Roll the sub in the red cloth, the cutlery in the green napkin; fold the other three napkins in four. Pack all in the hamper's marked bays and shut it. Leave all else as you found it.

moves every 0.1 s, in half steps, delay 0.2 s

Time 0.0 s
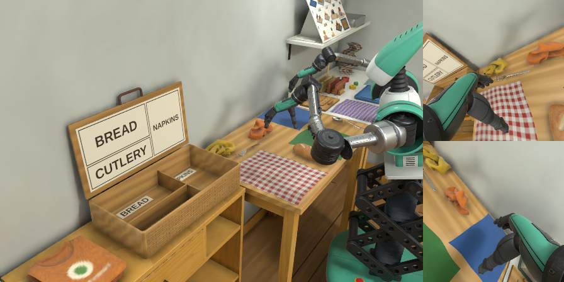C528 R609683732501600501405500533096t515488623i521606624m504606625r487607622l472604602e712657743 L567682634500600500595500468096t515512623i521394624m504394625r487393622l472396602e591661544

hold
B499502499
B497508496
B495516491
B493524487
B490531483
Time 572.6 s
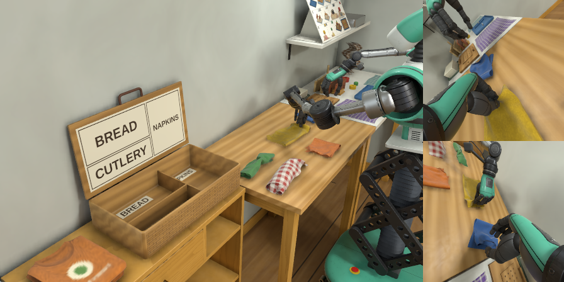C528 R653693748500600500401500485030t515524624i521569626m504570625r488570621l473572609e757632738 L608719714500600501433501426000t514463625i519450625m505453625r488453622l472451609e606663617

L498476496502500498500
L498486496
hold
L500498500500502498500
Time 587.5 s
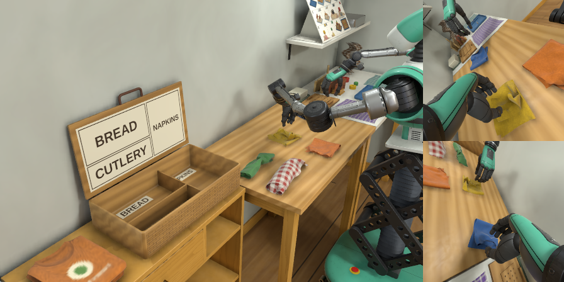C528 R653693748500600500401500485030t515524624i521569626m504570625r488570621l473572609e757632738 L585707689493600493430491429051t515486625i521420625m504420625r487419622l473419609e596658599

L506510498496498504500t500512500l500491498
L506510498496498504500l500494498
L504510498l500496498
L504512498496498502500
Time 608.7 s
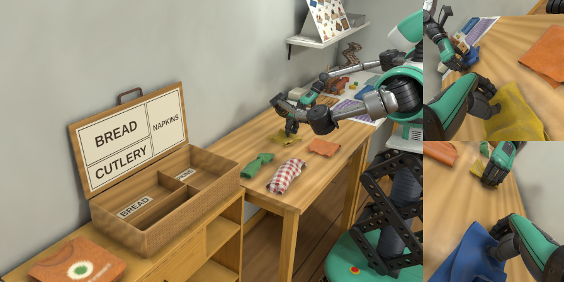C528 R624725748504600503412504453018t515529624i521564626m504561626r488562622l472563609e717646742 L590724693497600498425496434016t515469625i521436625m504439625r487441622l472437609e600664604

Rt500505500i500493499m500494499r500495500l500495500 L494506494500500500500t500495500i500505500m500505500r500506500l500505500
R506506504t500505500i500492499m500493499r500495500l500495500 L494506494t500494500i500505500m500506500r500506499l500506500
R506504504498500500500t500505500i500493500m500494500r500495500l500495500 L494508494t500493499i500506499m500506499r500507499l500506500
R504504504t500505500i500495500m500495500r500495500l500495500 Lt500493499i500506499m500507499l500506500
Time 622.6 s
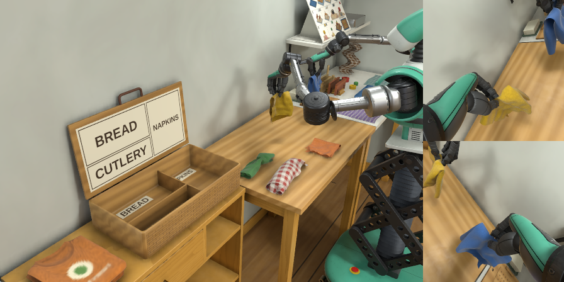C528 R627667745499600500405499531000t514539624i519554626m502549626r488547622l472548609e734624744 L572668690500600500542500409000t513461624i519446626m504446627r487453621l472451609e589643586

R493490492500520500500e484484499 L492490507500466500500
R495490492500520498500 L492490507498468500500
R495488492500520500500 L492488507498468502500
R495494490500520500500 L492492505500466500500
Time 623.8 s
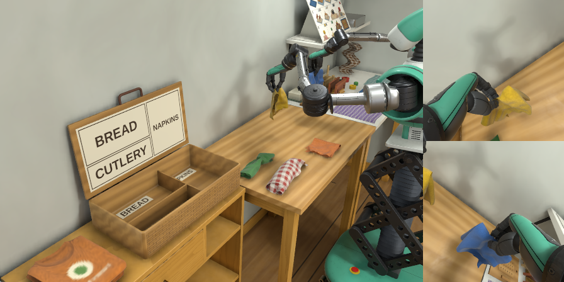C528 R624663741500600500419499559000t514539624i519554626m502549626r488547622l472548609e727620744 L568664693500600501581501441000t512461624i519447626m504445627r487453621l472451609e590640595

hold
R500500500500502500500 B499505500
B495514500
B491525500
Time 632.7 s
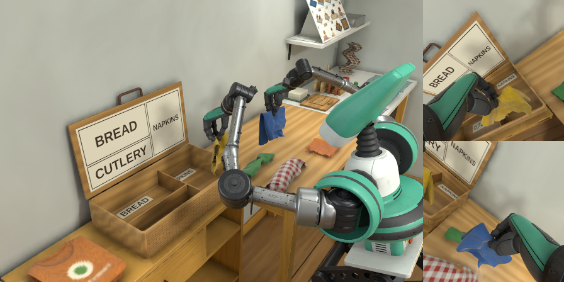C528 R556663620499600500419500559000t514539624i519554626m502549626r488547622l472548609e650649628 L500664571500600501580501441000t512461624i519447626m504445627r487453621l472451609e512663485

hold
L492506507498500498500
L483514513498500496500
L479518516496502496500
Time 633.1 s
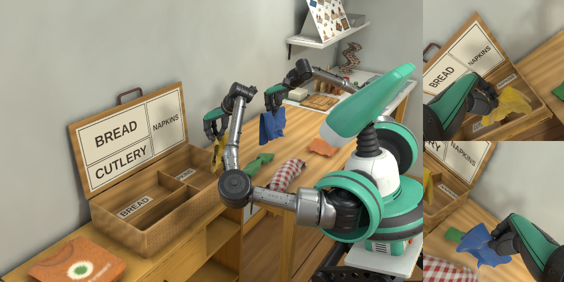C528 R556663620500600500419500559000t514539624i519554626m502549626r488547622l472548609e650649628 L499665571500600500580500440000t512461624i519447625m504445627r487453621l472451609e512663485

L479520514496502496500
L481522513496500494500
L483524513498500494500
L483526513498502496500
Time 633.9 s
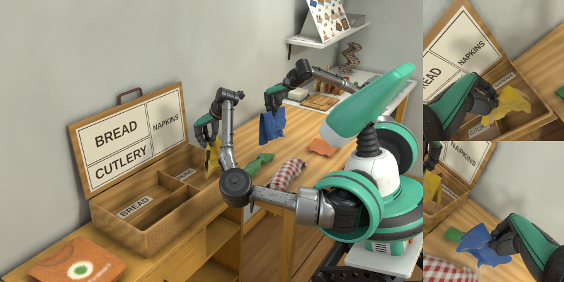C528 R556663620500600500419500559000t514539624i519554626m502549626r488547622l472548609e650649628 L491676577508600494579490439000t512461624i519447625m504445627r487453621l472451609e513666490

L489536509498500494500
L489538509496500494500
L489542509496500496500
L490544507496500496500
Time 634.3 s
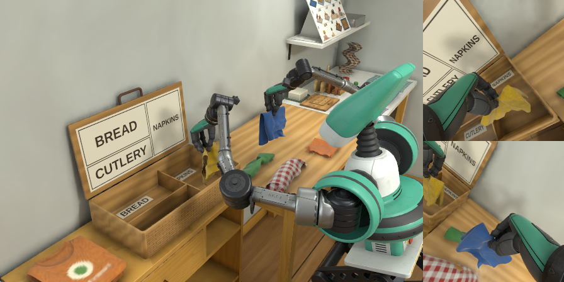C528 R556663620500600500419500559000t514539624i519554626m502549626r488547622l472548609e650649628 L489682579511599492578486440000t512461624i519447625m504445627r487453621l472451609e514668492

L492542507498500496500
L496526504
L498510500
hold
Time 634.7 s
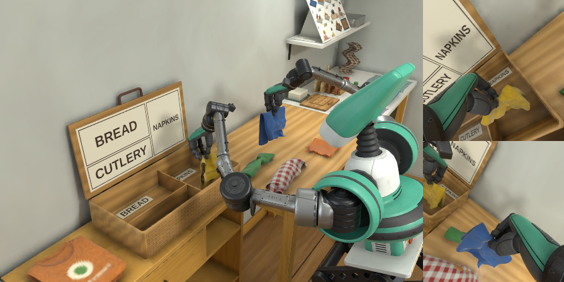C528 R556663620500600500419500559000t514539624i519554626m502549626r488547622l472548609e650649628 L488690581513599489578483440000t512461624i519447625m504445627r487453621l472451609e514672493

hold
hold
hold
hold
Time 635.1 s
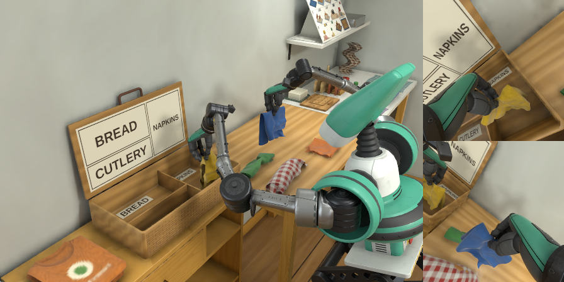C528 R556663620500600500419500559000t514539624i519554626m502549626r488547622l472548609e650649628 L488691580513599490578483440000t512461624i519447625m504445627r487453621l472451609e514672493

L500498498
hold
hold
L502498500
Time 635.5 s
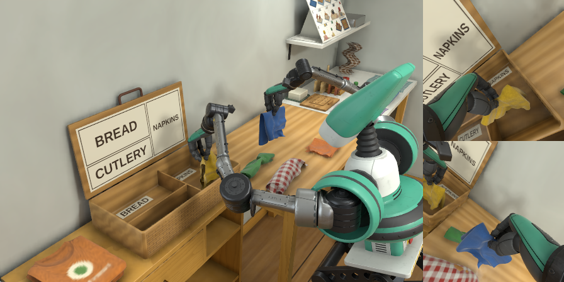C528 R556663620500600500419500559000t514539624i519554626m502549626r488547622l472548609e650649628 L488690580513599490578483440000t512461624i519447625m504445627r487453621l472451609e514672493

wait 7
L492508505
L485518511
L481524515
L483524515
L483524513
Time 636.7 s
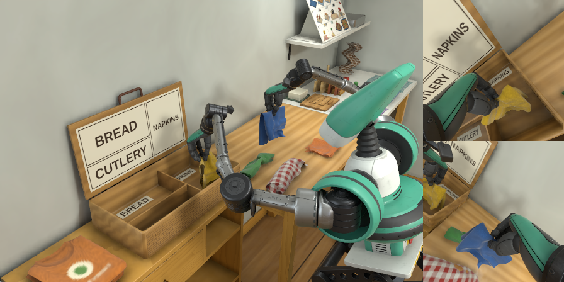C528 R556663620500600500419500559000t514539624i519554626m502549626r488547622l472548609e650649628 L486693582513599489578483440000t512461624i519447625m504445627r487453621l472451609e515672494

L481524511
L481522513502498502500
L483522513
L483522513502500504500e500502504
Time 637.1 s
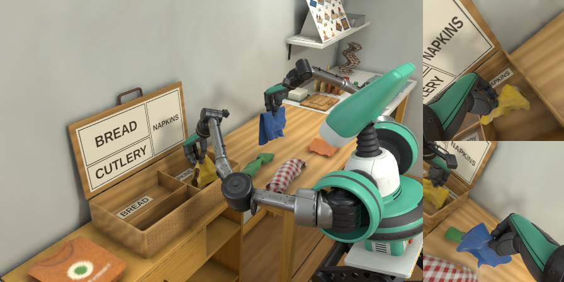C528 R556663620500600500419500559000t514539624i519554626m502549626r488547622l472548609e650649628 L481699585513599490578483440000t512461624i519447625m504445627r487453621l472451609e516674497

L483524513504500506500
L481522513504500506500
L481522513504500504500
L485522513502500504500
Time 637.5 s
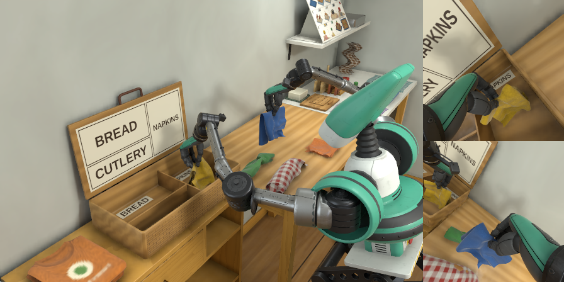C528 R556663620500600500419500559000t514539624i519554626m502549626r488547622l472548609e650650628 L478703588511599492579486440000t512461624i519447625m504445627r487453621l472451609e516675498

L487522511502500504500
L487522511504500506500
L485522509504500506500
L487522509504500506500
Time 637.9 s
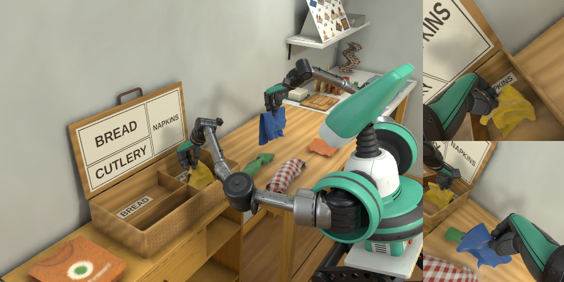C528 R556663620500600500419500559000t514539624i519554626m502549626r488547622l472548609e650650628 L474708591508600494579490439000t512461624i519447625m504445627r487453621l472451609e517676500

L489520509504500506500
L489520509507500508500
L489520509
L491520509504500506500
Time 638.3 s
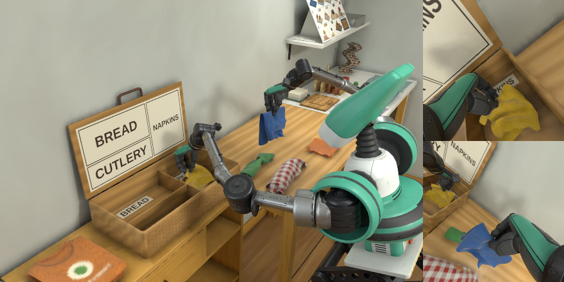C528 R556663620500600500419500559000t514539624i519554626m502549626r488547622l472548609e650650628 L471713593503600497579496439000t512461624i519447625m504445627r487453621l472451609e518679500

L493518509504500506500
L494512504
L498504500502500502500
hold
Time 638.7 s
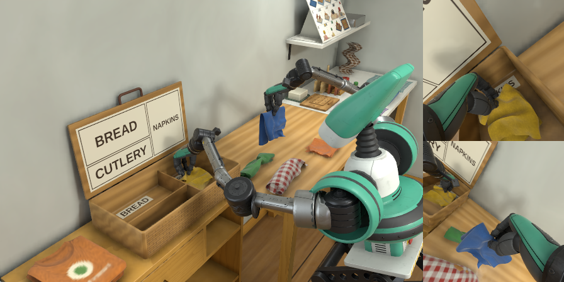C528 R556663620500600500419500559000t514539624i519554626m502549626r488547622l472548609e650650628 L469717595500600500579499439000t512461624i519447625m504445627r487453621l472451609e518681500

hold
hold
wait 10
L498504502502500504500
L496510502505500508500
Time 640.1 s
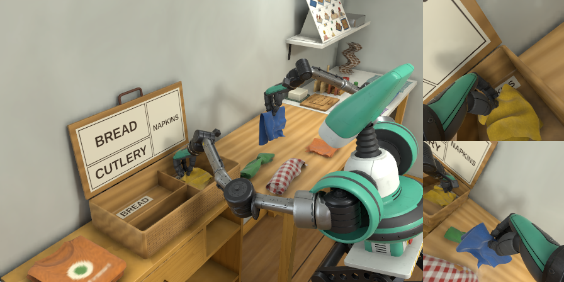C528 R556663620500600500419500559000t514539624i519554626m502549626r488547622l472548609e650650628 L469717594500600500579500439000t512461624i519447625m504445627r487453621l472451609e518681500

L496514502507498510500
L496512500507498510500
L498508502506500506500
hold
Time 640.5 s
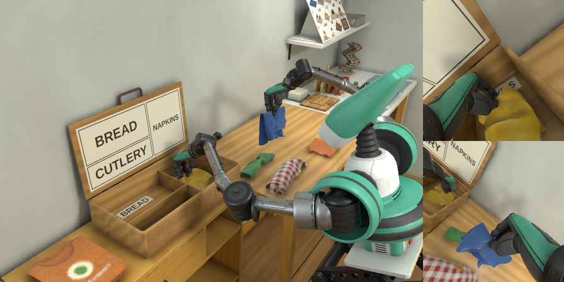C528 R556663620500600500419500559000t514539624i519554626m502549626r488547622l472548609e650650628 L468719595494600504579507440000t512461624i519447626m504445627r487453621l472451609e517684497

hold
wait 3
Lt506474489i501513494m500509495r500498501l500498500
Lt504491496i501501498m500499498r500491501l499491501
Lt503510500i501487500m500489498r500482501l499480501
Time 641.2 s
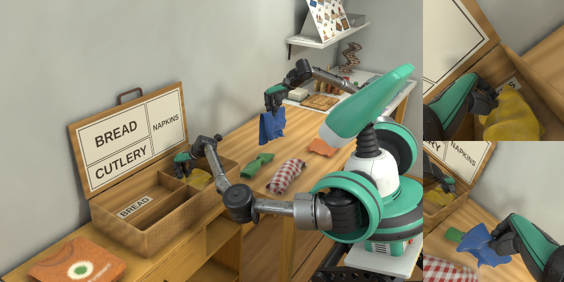C528 R556663620500600500419500559000t514539624i519554626m502549626r488547622l472548609e650650628 L468720595493600506579509439000t513461624i521447625m504445627r487451622l472449609e517684497

Lt502517500i500484500m500488499r500481500l500479500
L500498498500500502500t501519501i500484500m500486500r501488499l501487499
Lt500510500i500492500m500492500r501492499l501494499
L502498500t500503500i500498500m500497500l501498499
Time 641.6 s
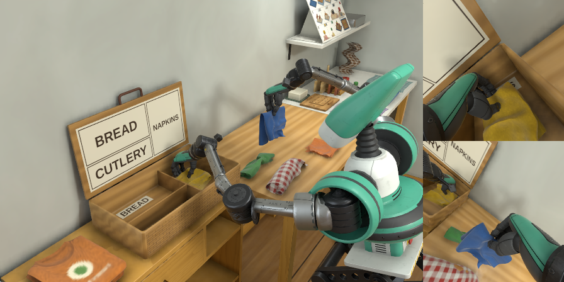C528 R556663620500600500419500559000t514539624i519554626m502549626r488547622l472548609e650650628 L468719595492600506579510440032t515477624i521429625m504430625r487432622l472428610e517684497

L502498500
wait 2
L500498500
hold
L502498500502500502500
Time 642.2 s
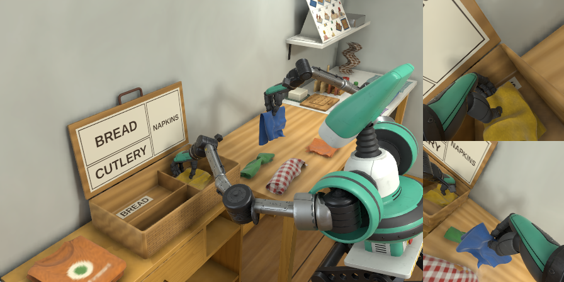C528 R556663620500600500419500559000t514539624i519554626m502549626r488547622l472548609e650650628 L468719595492600506579510440034t515478624i521429625m504429625r488428621l472426609e517684496

L502496500
L502486498500500500500
L504472496498500498500
L506464496498500496500
L506464496e496476502
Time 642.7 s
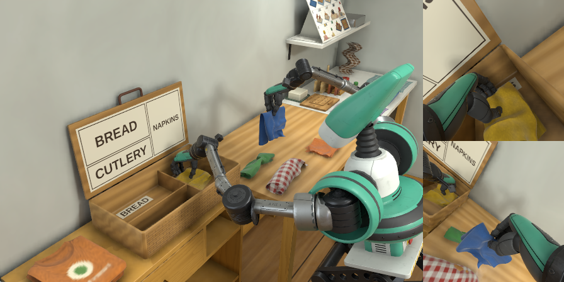C528 R556663620500600500419500559000t514539624i519554626m502549626r488547622l472548609e650650628 L468716595492600506579510440034t515478624i521429625m504429625r488428621l473426609e517683496

L506466498498500498500
L504468496498500498500
L504480498
hold
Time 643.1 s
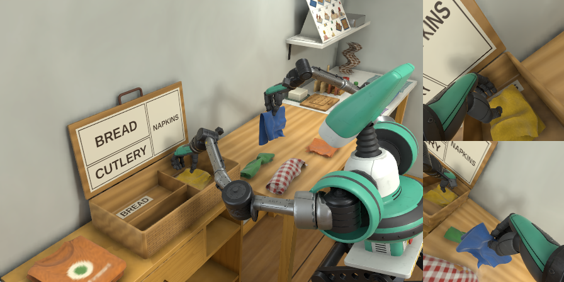C528 R556663620500600500419500559000t514539624i519554626m502549626r488547622l472548609e650650628 L469709594494600505579508440034t515478624i521429625m504429625r488428621l472426609e516679496

hold
hold
L505504486496500496500
L508510471493500492500
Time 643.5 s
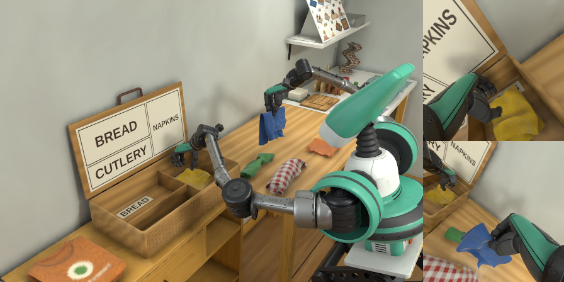C528 R556663620500600500419500559000t514539624i519554626m502549626r488547622l472548609e650650628 L469709594494600504579507439034t515478624i521429625m504429625r488428621l473426609e516679496

L507514465493500488500
L506514467491500489500
L504514476491500489500
L503514482493500490500
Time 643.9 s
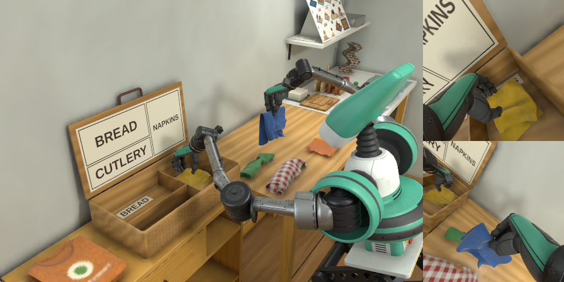C528 R556663620500600500419500559000t514539624i519554626m502549626r488547622l472548609e650650628 L471711588501600499579499439034t515478624i521429625m504429625r488428621l473426609e515680493

L501516488493500492500
L501518492496500494500
L502518494498500496500
L500518494498500496500
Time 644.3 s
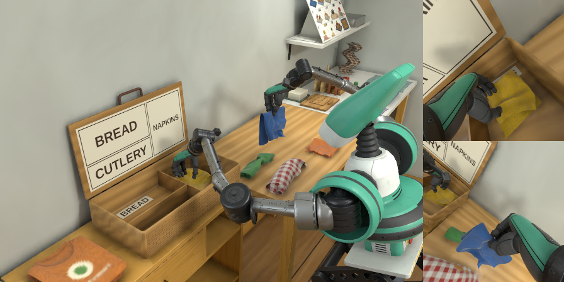C528 R556663620500600500419500559000t514539624i519554626m502549626r488547622l472548609e650650628 L472715585507600495579491440034t515478624i521429625m504429625r488428621l473426609e515681493

L500518496498500496500
L500520498496500496500
L500514500
hold
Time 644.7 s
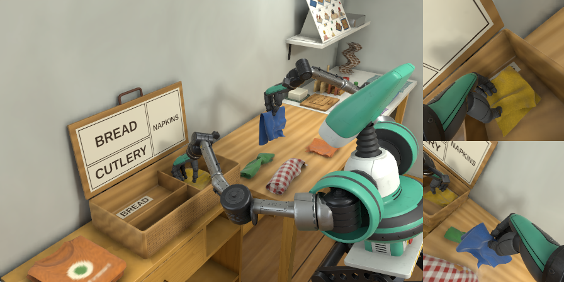C528 R556663620500600500419500559000t514539624i519554626m502549626r488547622l472548609e650650628 L472719584509599493579488440034t515478624i521429625m504429625r488428621l473426609e515682493

hold
L502498500
hold
L504498498498500494500
L506496496493500488500
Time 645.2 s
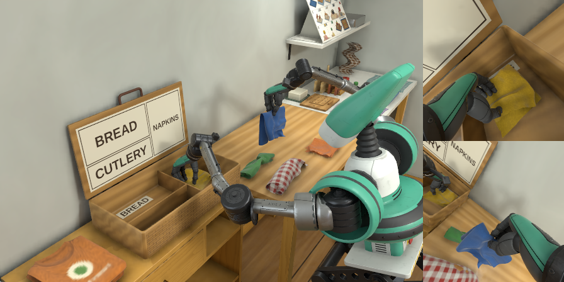C528 R556663620500600500419500559000t514539624i519554626m502549626r488547622l472548609e650650628 L472719584509599492579488440034t515478624i521429625m504429625r488428621l473426609e516682493

L508494493489500487500
L510496493489500489500
L513496491493500492500
L517498487
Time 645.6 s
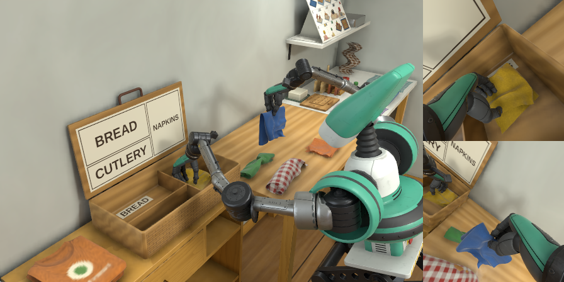C528 R556663620500600500419500559000t514539624i519554626m502549626r488547622l472548609e650650628 L473719583517598487578479441034t515478624i521429625m504429625r488428621l472426609e517680497

L519500483
L519500483
L521498482
L523500482
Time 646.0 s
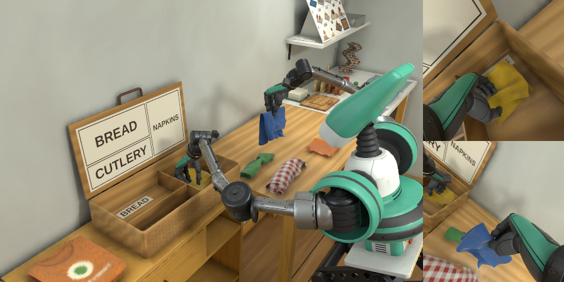C528 R556663620500600500419500559000t514539624i519554626m502549626r488547622l472548609e650650628 L477719580519597485577476441034t515478624i521429625m504429625r488428621l473426609e515682493

L523500482e490504473
L523498482e492502475
L523496482e494502476
L523490482
